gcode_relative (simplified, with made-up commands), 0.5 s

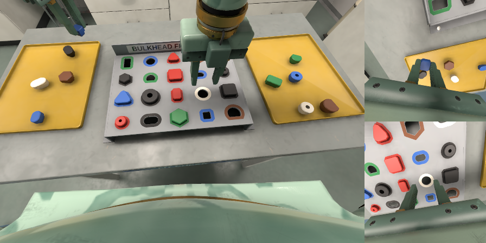R 414 -63 96, 0 1 -100, 5 -100 -1, 39. L 582 262 118, 0 1 -100, -91 42 0, 22. Base. Head -2 66. Camera 190 -2 358, 41 -2 -91, -4 -100 0

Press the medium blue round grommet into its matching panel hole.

T1 G91 G1 X17.3 Y-83.6 Z0.3 A0.0 B0.0 C0.0 S47.7
T2 G91 G1 X-70.5 Y-97.5 Z2.7 A0.0 B-0.1 C-16.6 S0.0
